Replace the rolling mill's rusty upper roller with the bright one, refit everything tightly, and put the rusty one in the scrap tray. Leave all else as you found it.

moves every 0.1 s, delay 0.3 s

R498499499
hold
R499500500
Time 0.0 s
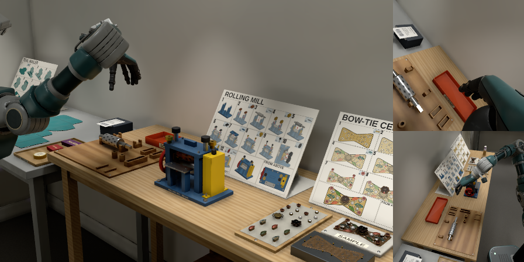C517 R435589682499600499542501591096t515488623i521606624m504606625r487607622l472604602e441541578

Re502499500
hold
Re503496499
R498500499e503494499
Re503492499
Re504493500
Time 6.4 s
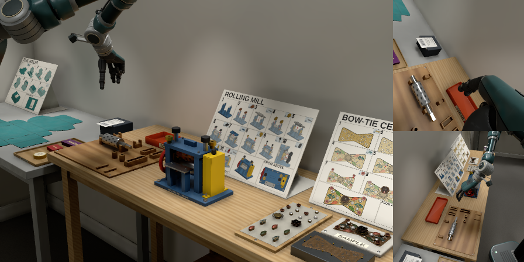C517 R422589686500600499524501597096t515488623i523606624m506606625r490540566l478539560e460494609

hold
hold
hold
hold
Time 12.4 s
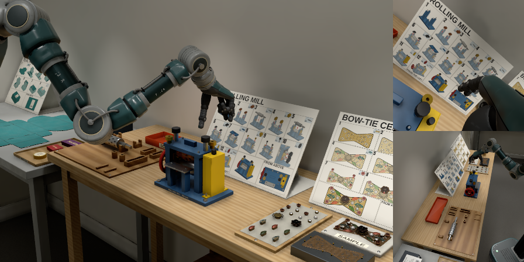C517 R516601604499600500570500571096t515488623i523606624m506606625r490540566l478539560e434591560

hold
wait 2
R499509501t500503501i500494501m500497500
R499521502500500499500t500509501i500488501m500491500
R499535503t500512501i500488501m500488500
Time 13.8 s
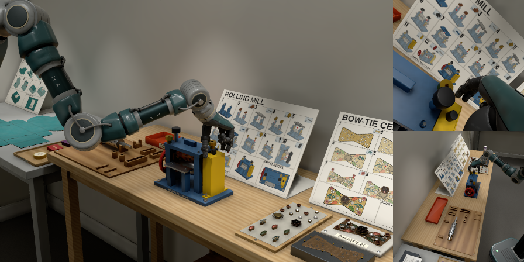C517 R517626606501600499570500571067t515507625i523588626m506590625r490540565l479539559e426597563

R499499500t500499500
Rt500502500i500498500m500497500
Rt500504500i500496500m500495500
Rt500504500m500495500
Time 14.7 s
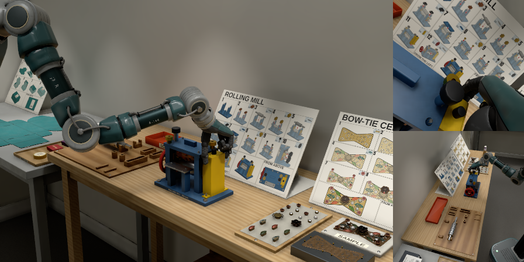C517 R517630606501600499570500571065t515506625i523587626m506585625r490540566l479539560e425598563

Ri500500499
Rt500508500i500497500m500495500r500500499l500500499
Rt501518499i500492500m500490499r500500497l500500497
Rt501524497i499488499m500488498l501500497
Rr500500497
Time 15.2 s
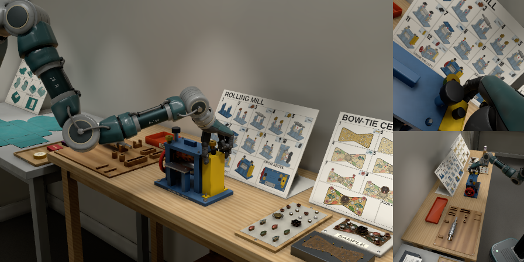C517 R517630606501600499570500571062t515507625i524583625m506585625r490540566l479539560e425598563

Rt501524496i499487498m500487497r500500497l501501498
Rr500500497l501500498
Rr500500497l500500498
Ri499488499r500500497l500500498
R499497500
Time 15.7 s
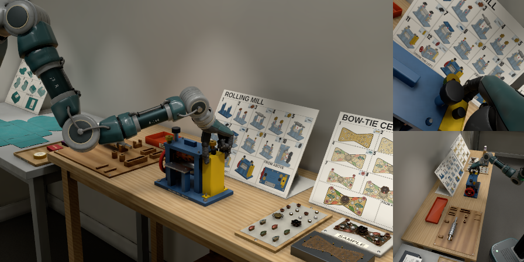C517 R517630605501600499570500571056t515510624i524581625m506582625r490540562l479540556e425598563

R499489500r500501498l500501498
R501481498
R511480488
R523485478t502524497r499501499l500501499
R535492473
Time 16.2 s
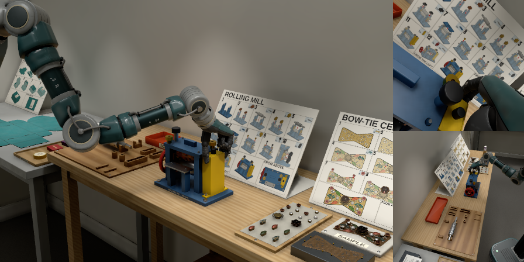C517 R517629605501600499570500571056t515510624i524581625m506582625r490540558l479540553e425598563

R542497474
R546499477r500501499
R546500480
R540507484
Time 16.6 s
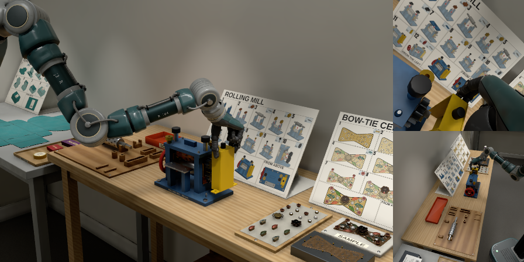C517 R527623598501600499570500571056t515510624i524581625m506581625r490541557l478542552e433592561

R530514488
R515519494
R504518498
R498512500
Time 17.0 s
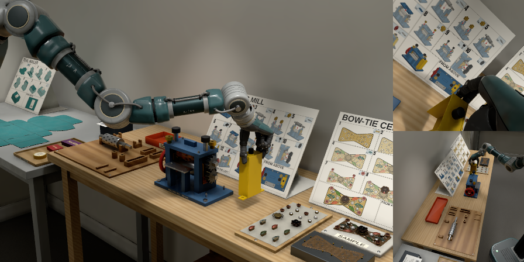C517 R546625589500600500570500571056t515510624i524581625m506581625r490542556l478542551e449579564

hold
hold
hold
hold
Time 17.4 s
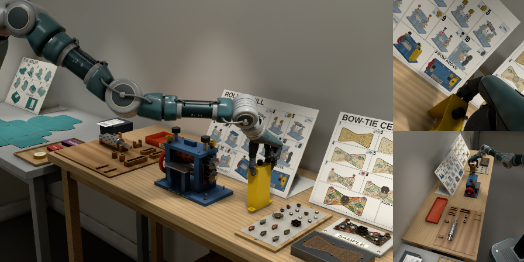C517 R551632587501600499571500571056t515510624i524581625m506581625r490542556l478542551e453574568

hold
R497498501
hold
hold
hold
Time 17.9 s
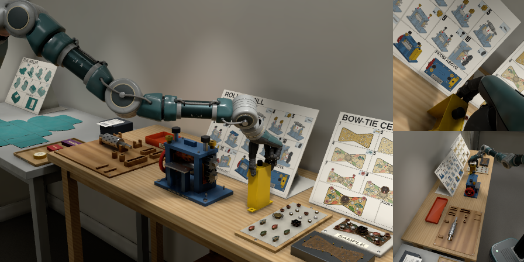C517 R551632587501600499571500571056t515510624i524581625m506581625r490542556l478542551e453574568

R497499500
R497501500
R498502500
R498503501
R498503501
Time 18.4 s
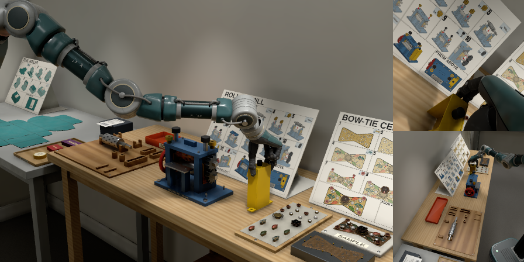C517 R551632587501600499571500571056t515510624i524581625m506581625r490542556l478542551e453575568

R497498500
hold
hold
hold
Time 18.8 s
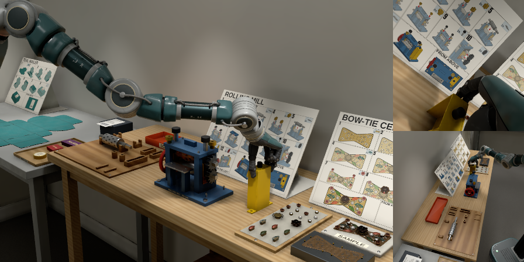C517 R551634587501600499571500571056t515510624i524581625m506581625r490542556l478542551e454574568

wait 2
R498499501t501522497i499489499m499490498r500501499
Rt500510500i500495500m500495500
Rt500499500i500501500m501500500r500499500
Rt500499500m500501500r500499500
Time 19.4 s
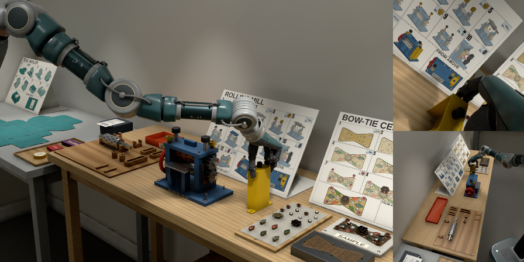C517 R551634587501600499571500571056t515510624i524581625m506581625r490542556l478542551e453575568

Rt500499500i500502500m500502500
Rt500499500i500502500m500502500
Rt500497500i500504500m500504500
Rt500495500i500507500m500506500r500498503l501498502
Rt500496500r500499506l501497503
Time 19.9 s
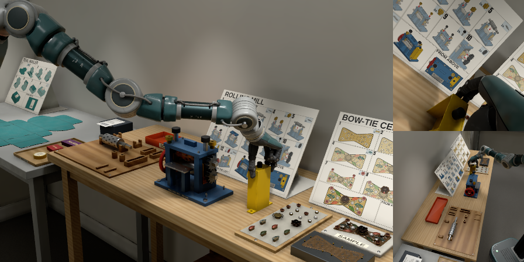C517 R551634587501600499571500571061t515507624i524583625m506583625r490542556l478542551e454574568

Rt500499500i500503500m500503500r500499505l500498505
R497498500l500500504
R497494500r500500502l500500503
R497489500r500500502
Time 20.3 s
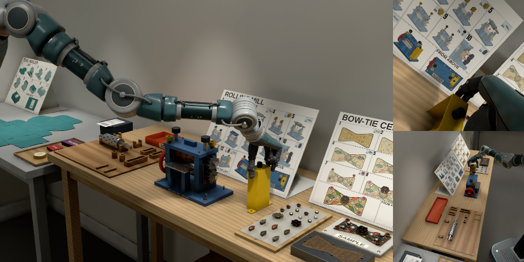C517 R551634587501600499571500571072t515503625i524590626m507589625r490540560l479539554e454574568

R498482500r500500502l500500502
R498478500r500500502
R498478500r500500502l501500502
R497482501r500500502
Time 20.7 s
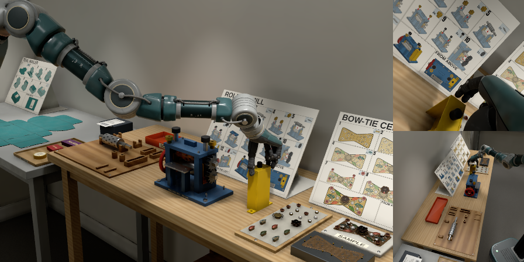C517 R551631587501600499571500571072t515503624i524590626m507590625r490540563l478539558e453575567

R498489501
R498496500
R498498500
hold
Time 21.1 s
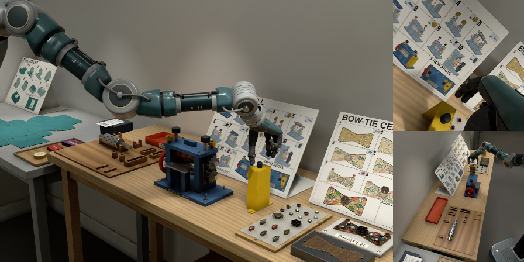C517 R551623587501600499571500571072t515503624i524590626m507590625r490540566l479539560e453574565

hold
Rt500499500i499501500m500498500
Rt500495500i497506500m499483494
Rt500490500i494511500m498466479
Rt500487499i493513498m499460458
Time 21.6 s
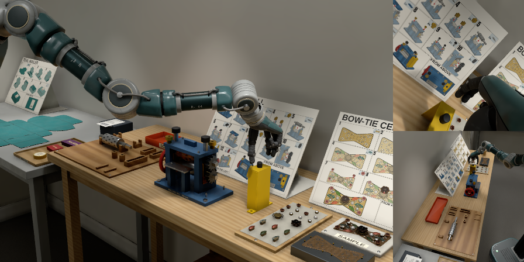C517 R551622587501600499571500571072t515503624i524590626m507590625r490540566l479539560e453574565

Rt500490498m501474458
Ri497503499
hold
Rt500499500
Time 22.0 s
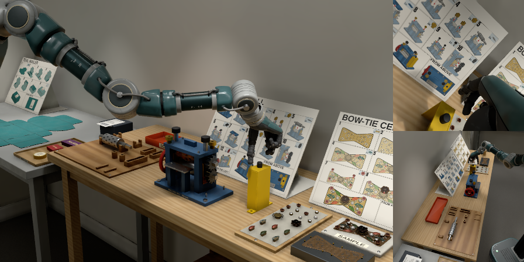C517 R550622587501600499571500571070t515493624i518603625m505553601r490540566l479539560e453574565

Rm500500499
R497498501500501500500t500509502i500492502
R494494505499507500500t500515502i500487502
R490489509497513500500i500485501
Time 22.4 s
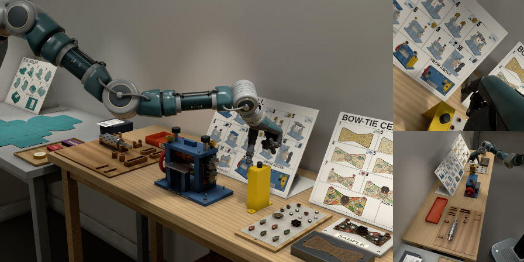C517 R550622587501600499571500571072t515488623i515605624m506544575r490540566l479539560e453574565

R488486511497517499500t500510500i500489500
R487486512497518500500t500509499i500490499
R487487512497518500500t500510500i500489500
R488487513497518500500t500511500i500488500
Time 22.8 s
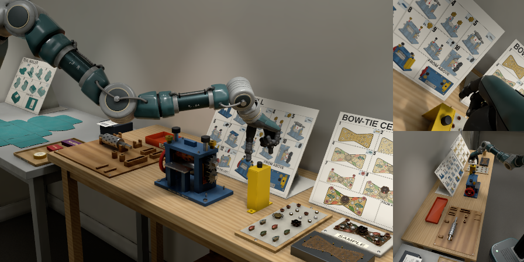C517 R549620588501600497577501564052t515501625i515592626m506544574r490540566l479539560e449578564

R488489513498518500500t500511500i500495500
R488489513498518500500i500495500
R487490513497518500500t500502499i500493499m500500499r500500499l500500499
R486491514497518500500t500499500i500498500m501500500r499500500
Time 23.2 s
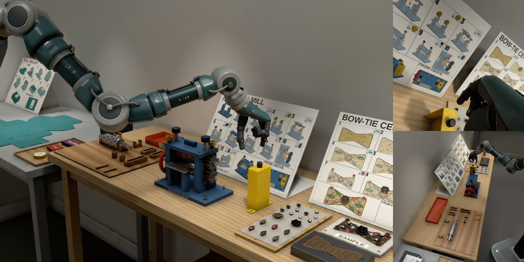C517 R544615593500600492591503541033t515512625i515578625m506544574r490540566l479539560e445583564

R485493514497518500500t500502500i500498500m500500501
R486494514497517500500t501512498i501491498m500500498r500500498l500500499
R486495514497517501500t500502500i500501500m499500500r501500500l500500501
R485496515497518501500r500500501l500500501
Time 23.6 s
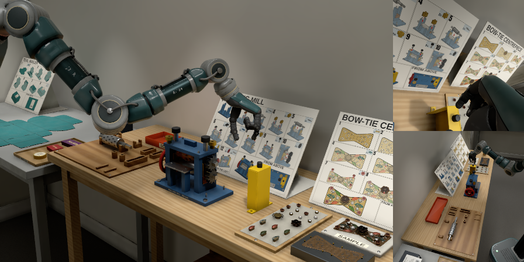C517 R539611599498599489599504515024t515519624i515572625m506544574r490540566l479539559e443586568

R484497515497518500500t499495501m500500501
R484498515497518500500
R484499516497518500500
R484499516497517500500
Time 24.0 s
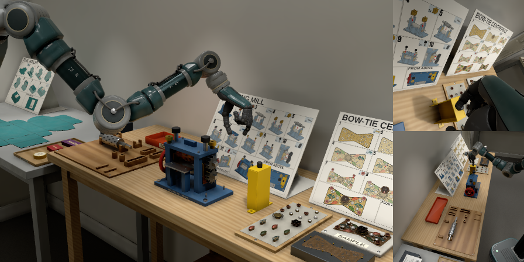C517 R533609605494599486599504489020t515523624i516571625m506543574r490540566l479539560e443588574

R484500515498517500500
R484500515498518501500
R483500515497518501500
R484500515497517500500
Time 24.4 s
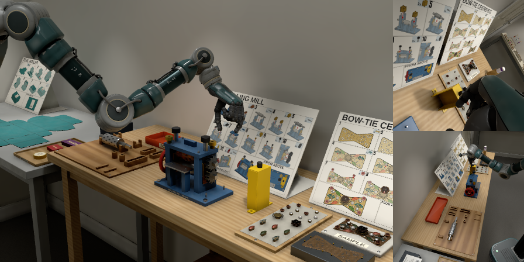C517 R526608612491598483593502463023t515521624i515573625m506543574r490540566l478539560e444589582

R486504513497516500500
R489506509498514500500e503495516
R494504504499508500500e503496508
hold
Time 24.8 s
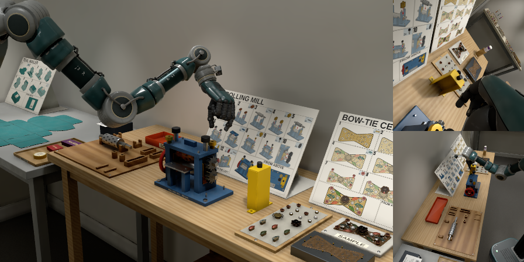C517 R520609618486597482580500440023t515521624i515573625m506543574r490540566l478539560e444588592

hold
hold
hold
hold
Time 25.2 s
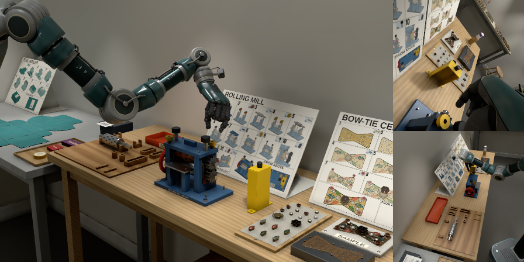C517 R517610621484597482571499430023t515521624i515573625m506543574r490540566l478539560e444588596

hold
R499500498
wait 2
R498500498
R497506497
R496512497500500501500
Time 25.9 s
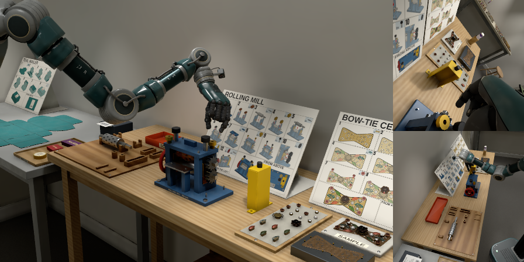C517 R517611621484597482571499430023t515521624i515573625m506543574r490540566l478539560e444588596

R495517496499500501500
R495519495
R495518495
R495515496500501500500
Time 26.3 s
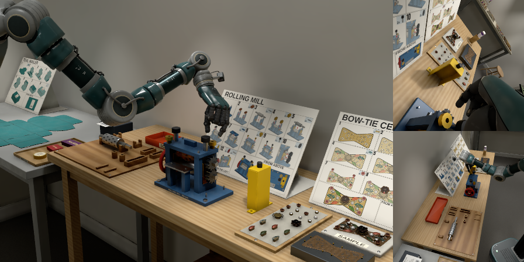C517 R516614620483597482571500430023t515521624i515573625m506543574r490540566l478539560e443589596

R497509497
hold
hold
hold
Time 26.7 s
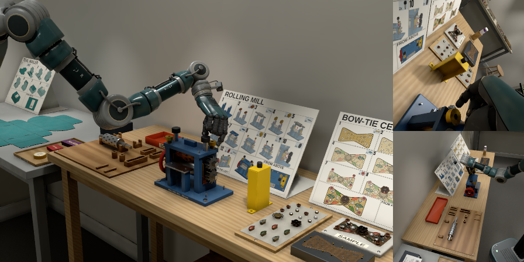C517 R515622618483597481571499430023t515521624i515573625m506543574r490540566l478539560e440591594

hold
R489498499
R481498500
R485498505
R494499509
R501499509i500497500
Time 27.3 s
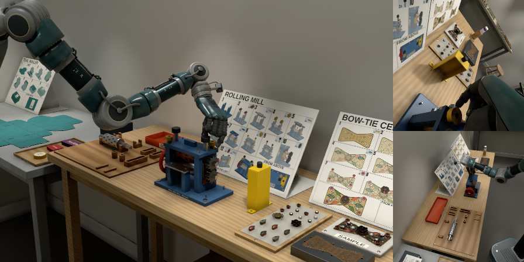C517 R514622618483597481571499429023t515521624i515573625m506543574r490540566l478539560e439592594

R505499507i501494500
R505499508500499500500i502491500
R503500509i502489499
R499499510i502487499
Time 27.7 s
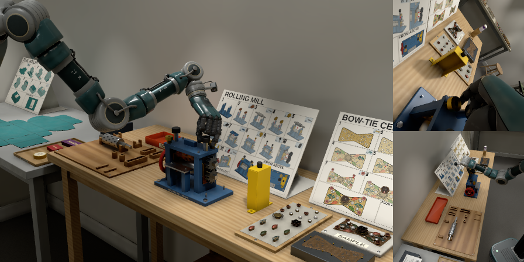C517 R510622620483597481570499429026t515521624i513580626m506543574r490540566l478539560e438593595

R497499511i503485498
R499500514i503482498
R504500515i503478498
R510500505i501477497
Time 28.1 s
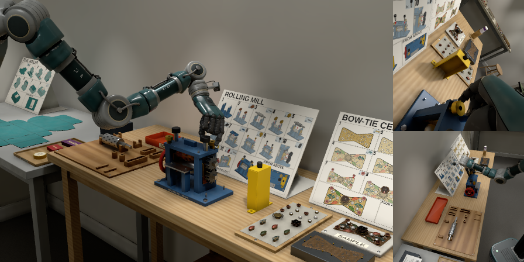C517 R513622622483597481571499429028t515520624i513583626m506543574r490540566l478539560e439592597

R516499492i500489498
R518499484i499506501
R516499483i498510502
R512499483i499509502
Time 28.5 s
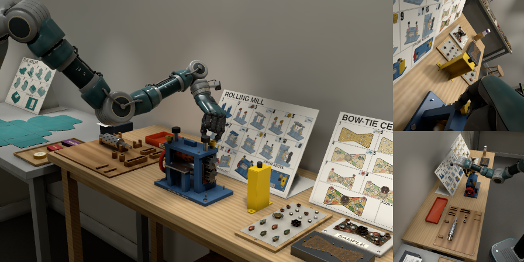C517 R515622628483597481571499430018t515520624i517564624m506543574r490540566l478539560e441590602

R509499483
R499498484i500502500
R490498487
R487500492
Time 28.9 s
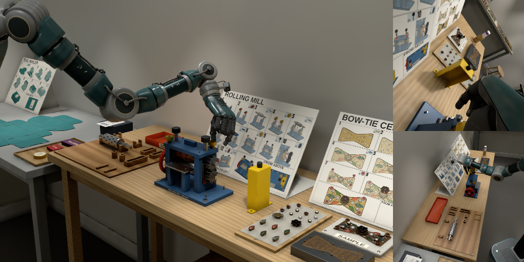C517 R522622621482597481571499430022t515521624i515571625m506543574r490540566l478539560e444587599

R489500495
R490500495t492499500
R491500494t490499500
R492501492e500501493
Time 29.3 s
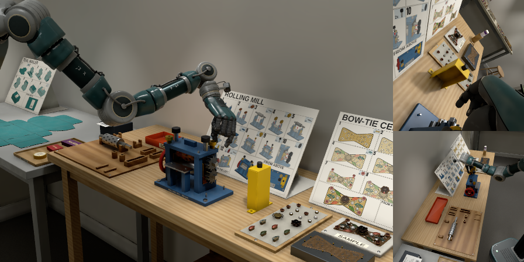C517 R521621616483597482571499430022t522521624i515573625m506543574r490540566l478539560e443589595

R493500490t488503499
R491500491t487507499
R488500496t490511498
R483499508t496510499
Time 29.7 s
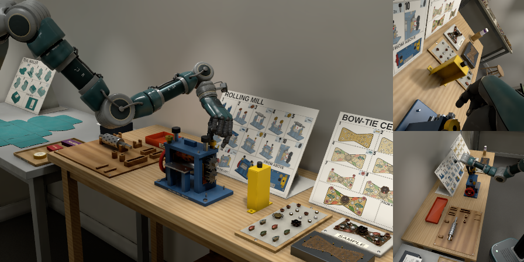C517 R518622616483597482571499430029t521514625i515573625m506543574r490540566l478539560e442590593

R479499518t502504500
R484498519t505500501
R493499515t506498501
R501500509
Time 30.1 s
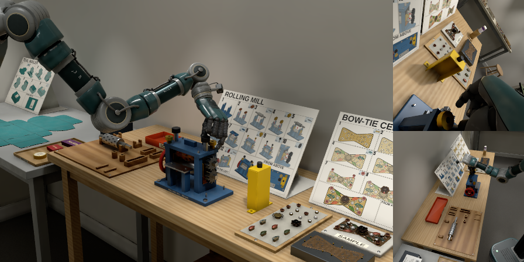C517 R514622614483597481571499429022t509522624i515573625m506543574r490540566l478539560e439593591

R505500506t502498500i501494500
R505499507i502491500
R503499509i502490499
R499499510i503488499
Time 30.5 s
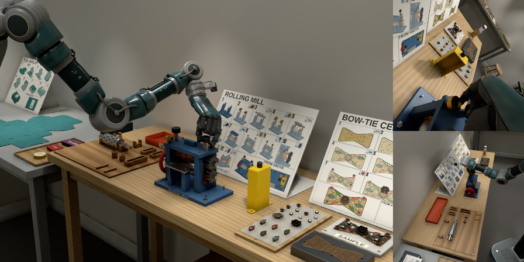C517 R510622620483597481571499429025t514522625i513580626m506543574r490540566l478539560e438593595

R497499510i503485498
R499500513i503481498
R504500515i502478497
R511500505i501477497
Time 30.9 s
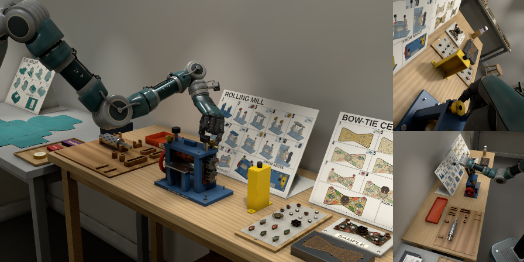C517 R512621622483597481571499429028t515520624i514584626m506543574r490540566l478539560e439592597

R517499491i500491498
R518499483i499506502
R515499482i498510502
R512499483i499508502
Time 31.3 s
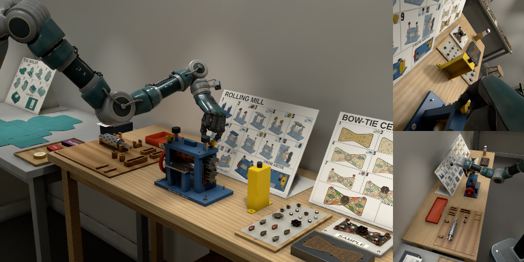C517 R515622628483597481571499430019t515520624i517564623m506543574r490540566l478539560e441590602

R509499484i499504500
R499499484
R490499486
R488499492
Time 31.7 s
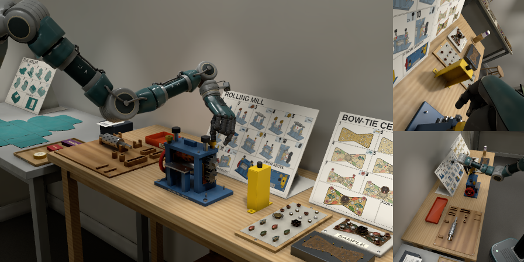C517 R522622620482597481571499430022t515520624i515572625m506543574r490540566l478539560e444587599

R489500495t494500500
R490500496
R490500494t490500500
R492500491t489501500
